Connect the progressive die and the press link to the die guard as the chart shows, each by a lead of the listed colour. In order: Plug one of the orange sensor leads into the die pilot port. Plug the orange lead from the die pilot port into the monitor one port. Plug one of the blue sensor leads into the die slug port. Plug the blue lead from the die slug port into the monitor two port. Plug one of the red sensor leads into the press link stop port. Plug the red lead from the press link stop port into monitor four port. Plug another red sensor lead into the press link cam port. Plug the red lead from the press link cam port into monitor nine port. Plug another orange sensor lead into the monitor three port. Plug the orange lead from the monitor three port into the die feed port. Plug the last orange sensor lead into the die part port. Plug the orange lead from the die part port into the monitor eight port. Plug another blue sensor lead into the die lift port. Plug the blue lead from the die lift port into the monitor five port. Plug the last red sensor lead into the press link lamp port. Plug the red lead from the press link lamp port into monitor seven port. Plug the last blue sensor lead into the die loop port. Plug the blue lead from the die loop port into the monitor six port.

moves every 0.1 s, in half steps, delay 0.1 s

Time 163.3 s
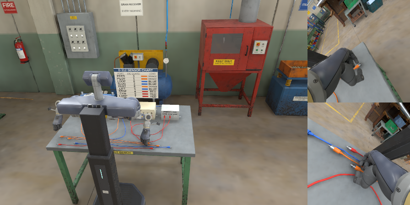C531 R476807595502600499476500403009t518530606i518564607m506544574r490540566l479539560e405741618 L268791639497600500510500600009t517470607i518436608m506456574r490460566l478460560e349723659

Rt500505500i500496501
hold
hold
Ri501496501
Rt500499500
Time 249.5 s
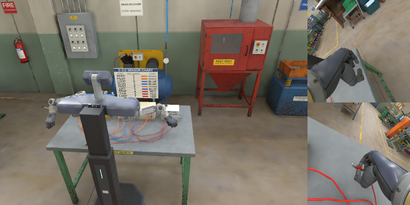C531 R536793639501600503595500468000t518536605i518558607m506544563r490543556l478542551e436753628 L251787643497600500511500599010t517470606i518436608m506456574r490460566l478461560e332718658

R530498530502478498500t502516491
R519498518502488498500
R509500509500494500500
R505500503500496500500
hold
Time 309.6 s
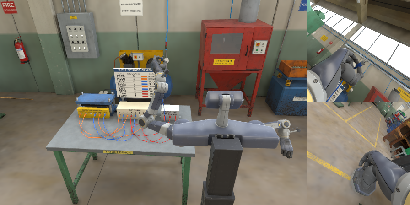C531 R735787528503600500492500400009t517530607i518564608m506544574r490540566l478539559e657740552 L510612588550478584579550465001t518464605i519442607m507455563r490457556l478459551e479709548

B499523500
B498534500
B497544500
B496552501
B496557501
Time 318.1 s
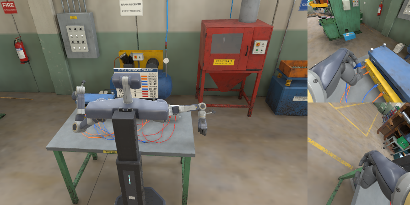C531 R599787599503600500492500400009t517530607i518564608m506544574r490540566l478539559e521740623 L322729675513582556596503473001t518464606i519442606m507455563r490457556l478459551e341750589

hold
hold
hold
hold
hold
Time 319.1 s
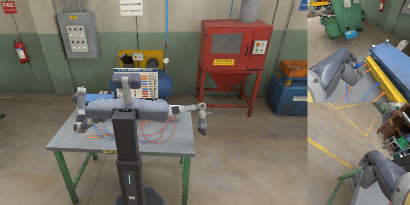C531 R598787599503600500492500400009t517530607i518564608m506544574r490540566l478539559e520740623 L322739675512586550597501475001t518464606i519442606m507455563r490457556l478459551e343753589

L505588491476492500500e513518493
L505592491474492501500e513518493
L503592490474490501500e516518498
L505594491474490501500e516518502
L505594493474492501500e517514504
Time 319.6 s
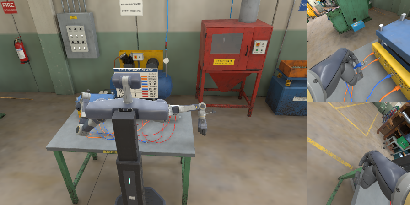C531 R598787599503600500492500400009t517530607i518564608m506544574r490540566l478539559e520740623 L323765673508596528599496484001t518464606i519442606m507455563r490457556l478459551e347758587

L503592494474492499500e515512509
L503590492476492498500e515510511
L503582492478492500500e513508511
L503568494482494502500
L504544496488496501500
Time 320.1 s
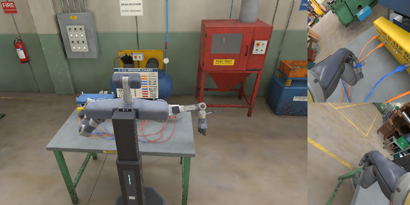C531 R598787599503600500492500400009t517530607i518564608m506544574r490540566l478539559e520740623 L324788670508599508599493492001t518465606i519442606m507455563r490457556l478459551e351760589

L502522496494498501500
L500510496496498500500
L500504498
hold
L500500498
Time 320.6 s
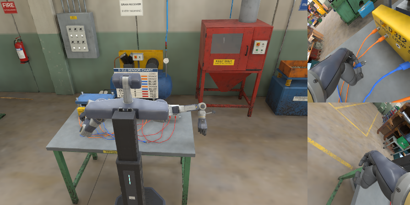C531 R598787599503600500492500400009t517530607i518564608m506544574r490540566l478539559e520740623 L324793670507600503600493494001t518465606i519442606m507455563r490457556l478459551e352761591

hold
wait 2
L503500512500502500500
L503500530
L505502550500504500500
L507504566500506500500
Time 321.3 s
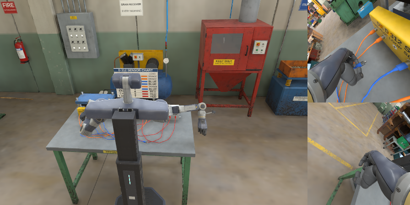C531 R598787599503600500492500400009t517530607i518564608m506544574r490540566l478539559e520740623 L324793675507600503600493493001t518465606i519442606m507455563r490457556l478459551e352759596

L509506567e502468556
L508508558502502500500e505470550
L504506544
L503504532
L504502522
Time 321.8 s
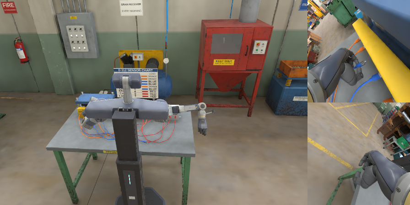C531 R598787599503600500492500400009t517530607i518564608m506544574r490540566l478539559e520740623 L326796691508600502599493490001t518465606i519442606m507455563r490457556l478459551e354752609

L504498518
L504498516
L501498514
L503498512
L505496514
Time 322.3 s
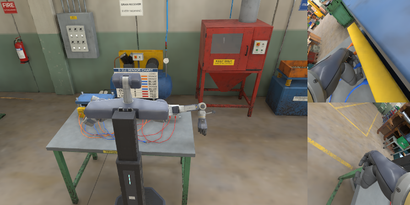C531 R598787599503600500492500400009t517530607i518564608m506544574r490540566l478539559e520740623 L327796696507600502599493490001t518464606i519442606m507455563r490457556l478459551e355749613

L508496515
L508496519
L508496523
L513496525
L512496519
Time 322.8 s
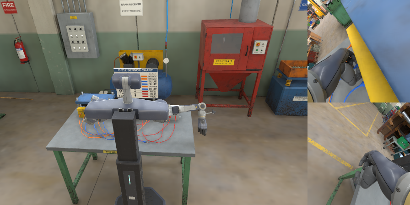C531 R598787599503600500493500400009t517530607i518564608m506544574r490540566l478539559e520740623 L327796698508600502599493491001t516464605i518442606m507455563r490457556l478459551e357747616

Lt504483489i503516490
hold
hold
R490502501 L504496502502502500500
R474502499500502500500 L501496488500500500500t504487493i502513493
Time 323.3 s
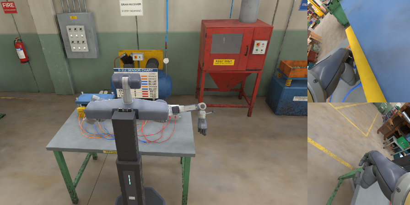C531 R598787599503600500492500400009t517530607i518564608m506544574r490540566l478539559e519741623 L327796698508600503599493492000t515464605i519442607m507455563r490457556l478459551e357748615

R449502493500506500500 L501498488t501496498i500505498
R429502489500508500500 Lt499501500i501500500
R410502485500508500500e421516498 Lt499502500i501499500
R400502484500508502500e411514495 L501496492t499503501i501498499
R396502487500510502500e409500495 L499488490t499503500i500498499
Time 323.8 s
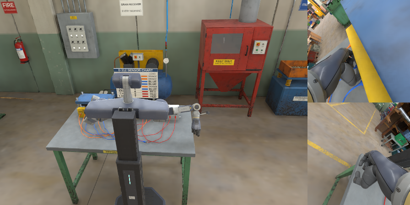C531 R579788597503600500487500401009t517530607i518564608m506544574r490540566l478539559e501745623 L327796697508600502599493491004t516466606i519439608m507455563r490457556l478459551e356749614

R396506488500510502500e407482497 L499478486
R398508488500510502500e405468498 L495462474i499498500m500500502r500501501l500501501
R396510488498510502500e406472487 L492454459t501501500i499499501m500501506r500501502l500501504
R396512488498510502500e407480475 L487462435500500502500t502501501i499499501m500502507r500502506l500501503e473516450
R398516486500510502500e411464475 L483476413t502501501m500501507r500501504l501501506
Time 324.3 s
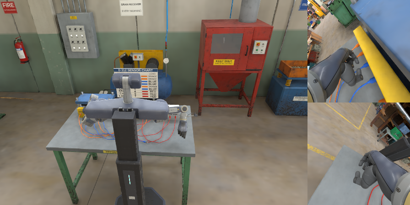C531 R550790595503600499478500402009t517530607i518564608m506544574r490540566l478539559e474740619 L325788690507600503599493492008t515469606i518437607m507456567r490458557l478460554e351751606

R398518486500510502500e412460469 L482486403500502502500m500500505l501501504
R398520490500510502500e415470456 L484494401500502504500t501501500m500499504r500500502l501501504
R400522490500510502500e420476446 L484498401i500499500
R400522490500510502500e426472441 L484500401498502502500r500500502
R410520489498508502500e438470446 L484502401498502502500r500500502
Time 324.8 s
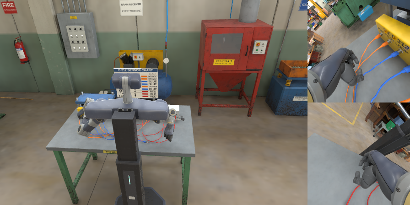C531 R522795591503600500469501405009t517530607i518564608m506544574r490540566l478539559e450731605 L320785664504600503599496490009t517470606i518436608m507456574r490459563l479461559e350762583

R423516490498508502500 L484504401498500502500
R447512493500506502500 L482504403498500504500r500500502
R472508497 L484504405
R488504499500502502500 L487502415500502502500e564540455
L489502429500502502500e572540479
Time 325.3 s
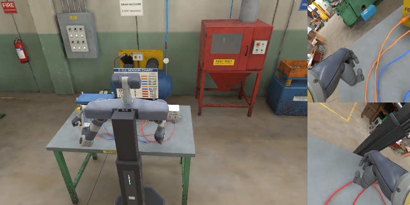C531 R506799590503600499464500407009t517530607i518564608m506544574r490540566l478539559e442727597 L315787637502600503599499489010t517470606i518436608m507456574r490459565l479461560e362772564

R500500500 L491502449498500502500e556526492
R500500500 L495500466498500502500e532514497
L498500482
R500500498
hold
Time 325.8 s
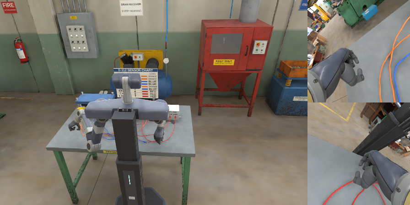C531 R505799590502600499464500407009t517530607i518564608m506544574r490540566l478539559e442726597 L313787627500600503599500489010t517470606i518436608m507456574r490459565l479461560e371776563

hold
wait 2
R504500498
R506502497
hold
hold
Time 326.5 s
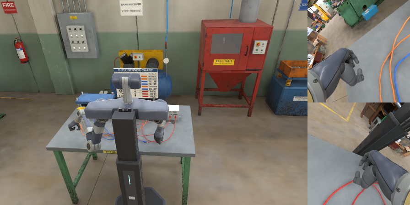C531 R506799590502600499464500407009t517530607i518564608m506544574r490540566l478539559e442727597 L313787627500600503599500489010t517470606i518436608m507456574r490459565l479461560e371776563

hold
B500502500
B502510500
B504522500
L496502500 B507534501
B509543501
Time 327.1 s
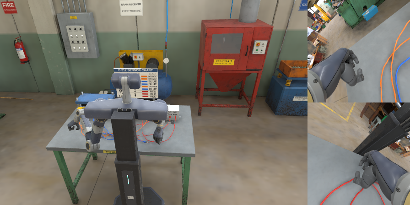C531 R501800591502600499464500407009t517530607i518564608m506544574r490540566l478539559e434727600 L308786629500600503599501489010t517470606i518436608m507456574r490459565l479461560e362776565

B510549501
R498498498 B510552500
B509551500
B508547501
B508539501
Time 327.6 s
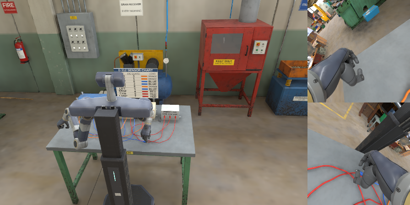C531 R472799600503600499464500407009t517530607i518564608m506544574r490540566l478539559e407727608 L279788637501600502599500489010t517470606i518436608m507456574r490459565l479461560e335776573

B506529500
B503517500
hold
hold
hold
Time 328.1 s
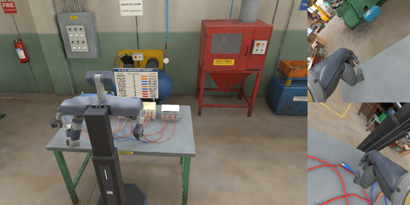C531 R461799603503600499464500407009t517530607i518564608m506544574r490540566l478539559e399727611 L268788640501600503599500489010t517470606i518436608m507456574r490459565l479461560e327776576

hold
hold
hold
hold
hold
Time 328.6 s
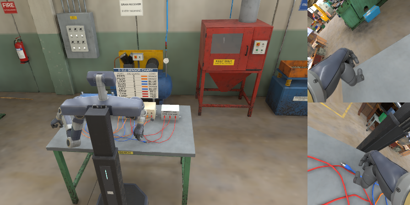C531 R462799603503600499464500407009t517530607i518564608m506544574r490540566l478539559e398727610 L269788640501600502599500489010t517470606i518436608m507456574r490459565l479461560e327776576

hold
hold
R512504495500502500500
R521510490500504500500
R529518487500504500500
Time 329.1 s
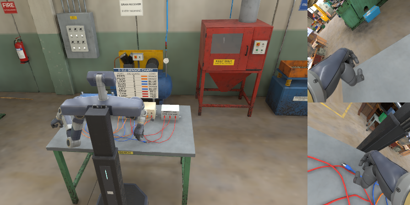C531 R463800603502600499463500407009t517530607i518564608m506544574r490540566l478539559e400728612 L269787640500600503599500489010t517470606i518436608m507456574r490459565l479461560e327776576

R531526485500506500500
R519528484
R502526484
R494518482
R494510482
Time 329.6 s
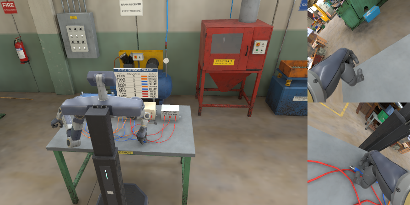C531 R467807599502600499460500408009t517530607i518564608m506544574r490540566l478539559e403733613 L269787640500600503599500489010t517470606i518436608m507456574r490459565l479461560e327776576

R499504488
hold
hold
Rt500504500i500496500
Rt500505500i500495500
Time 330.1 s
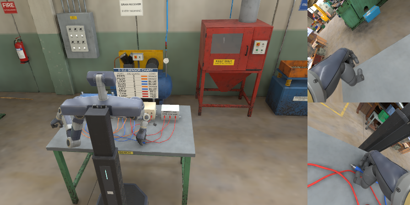C531 R467807597503600499460500408009t517530606i518564608m506544574r490540566l478539559e403733613 L269787640500600503599500489010t517470606i518436608m507456574r490459565l479461560e327776576

Ri500495500
Ri501495500
Rt500500501i500497500
Rt501505497i501493496m500500499r500500499l500500499
Rt502513493i503486491m500500497r500500497l501500497
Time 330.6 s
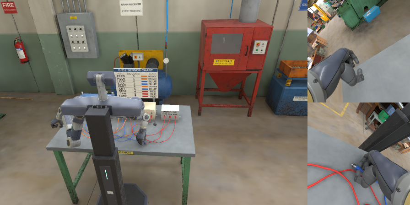C531 R467807597503600499460500408002t517533606i518559608m506544574r490540566l478539559e403733613 L269787640500600503599500489010t517470606i518436608m507456574r490459565l479461560e327776576

Rt503519489i504481487m500500497
Ri504482489m500500497r500500497l501501497
Rm500500497r500500497
Rt503519490i504482488m500500497r500500497l500500498
Rm500500497r500500497l500500498
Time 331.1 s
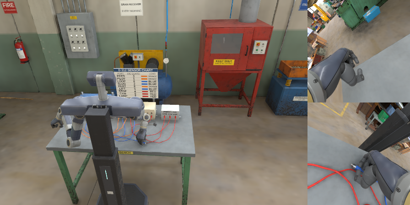C531 R467807597503600499460500408001t517535605i519557608m506544569r490540562l479540555e403734613 L269787640500600503599500489010t517470606i518436608m507456574r490459565l479461560e327776576

hold
Rt503519489i504481488m500500497r500501497l500501498
R500494498
R500484498
R500464500500498502500t503520489i504481487m500501498r499501499l500501499
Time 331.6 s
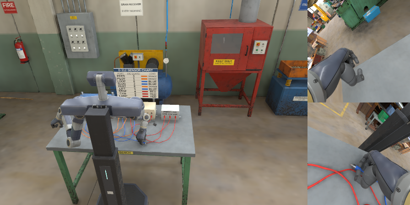C531 R467806597503600499460500408001t517535606i519557608m506544565r491541558l479541552e402733613 L269787640500600503599500489010t517470606i518436608m507456574r490459565l479461560e327776576

R500442504500494502500
R497444514502486500500
R495464527502474500500t503520488i504481486r500501499
R491484535500466500500
R492494539500464500500
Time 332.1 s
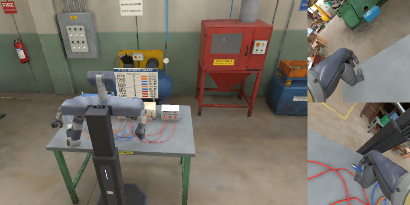C531 R465795602502600500474500403001t517535606i519557609m506545563r490542557l478542551e397727608 L269787640500600503599500489010t517470606i518436608m507456574r490459565l479461560e327776576

R492498539502464500500
R492500537502464500500e485494473
R492500537502466500500
R492500537502466502500
R492500537502464502500
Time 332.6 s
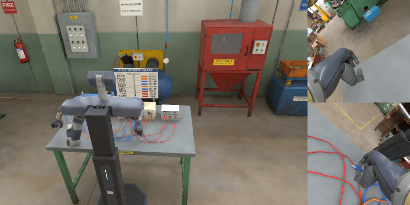C531 R463794613502600501508501400001t517535606i519557609m506545563r490542556l478542551e393727600 L269787640500600503599500489010t517470606i518436608m507456574r490459565l479461560e327776576

R492498537502464500500
R492498537502464500500
R492500537502464500500
R494500537502466500500e494500484
R494498537502466500500
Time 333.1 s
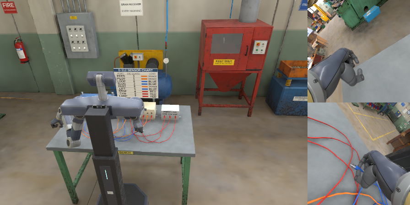C531 R460794623501600503539502408001t517535606i519557609m506545563r490542556l478542551e392728595 L269787640500600503599500489010t517470606i518436608m507456574r490459565l479461560e327776576

R492498539500464500500
R492498537500464500500
R492500537502466502500
R492500537502466502500
R492498537502464500500e499502490
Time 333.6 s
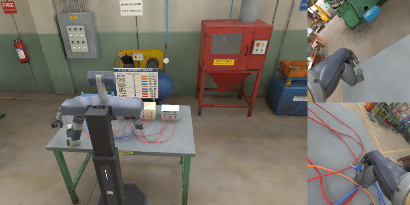C531 R457794634499600503567503426001t517535606i519557609m506545563r490542556l478542551e391730592 L269787640500600503599500489010t517470606i518436608m507456574r490459565l479461560e327776576

R492498537502464500500
R492498537502464500500
R492498537502464500500
R492498537502464502500
R494500537502466502500e500502498
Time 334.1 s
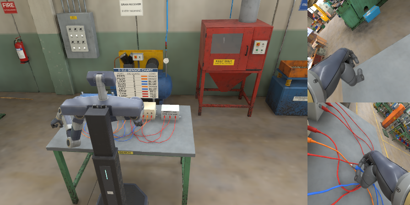C531 R454793646498600504590504457001t517535606i519557609m506545563r490542556l478542551e391732588 L269787640500600503599500489010t517470606i518436608m507456574r490459565l479461560e327776576

R493500535502468500500
R493498531502472500500
R496498522502478500500
R499498512502486500500
R500498504
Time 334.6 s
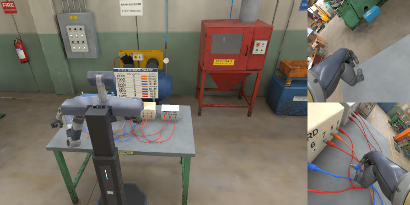C531 R452793655497600504598504482001t517535606i519557609m506545563r490542556l478542551e391733588 L269787640500600503599500489010t517470606i518436608m507456574r490459565l479461560e327776576

R502500500500498502500
R502500500
hold
hold
R502498500
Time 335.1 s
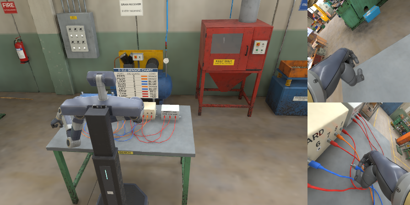C531 R452793656496600504599505484001t517535606i519557609m506545563r490542556l478542551e391733588 L269787640500600503599500489010t517470606i518436608m507456574r490459565l479461560e327776576

R503498512500498500500
R505498528498494500500
R509496551494492501500e513490553
R511496567494492501500e521486570
R511500567496494500500
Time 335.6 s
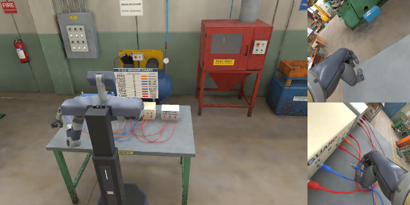C531 R453793664495600501599505488001t517535606i519557609m506545563r490542556l478542551e393732595 L269787640500600503599500489010t517470606i518436608m507456574r490459565l479461560e327776576

R510506557498496502500
R506506544
R505506532500498500500
R504504524
R504502518
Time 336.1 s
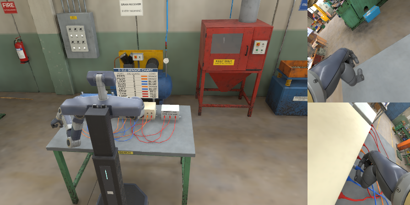C531 R455794679495600498599505491001t517535606i519557609m506545563r490542556l478542551e400732609 L269787640500600503599500489010t517470606i518436608m507456574r490459565l479461560e328776576

R504502516
R503502514
R501500512
R499502514e505492514
R500502518
